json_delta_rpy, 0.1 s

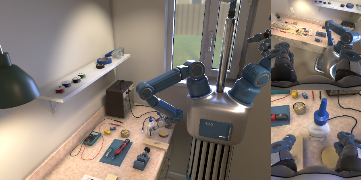R 65 -402 114, -16 -76 -63, -98 21 0, 96, tips 0 -60 116, 15 58 118, -15 58 118. L 283 111 788, 19 -82 -55, -96 -28 9, 115, tips 0 72 116, 15 -71 117, -15 -71 117. Camera 1314 -52 1001, -84 -34 -42, -36 93 -3

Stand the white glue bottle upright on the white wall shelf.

{"right": {"position": {"x": -3.2, "y": -8.8, "z": -5.6}, "grip": 0.84, "thumb": {"thumb_x": 0.0, "thumb_y": 1.8, "thumb_z": -1.3}, "index": {"index_x": 0.0, "index_y": -1.4, "index_z": -1.2}, "middle": {"middle_x": 0.0, "middle_y": -1.4, "middle_z": -1.2}}}
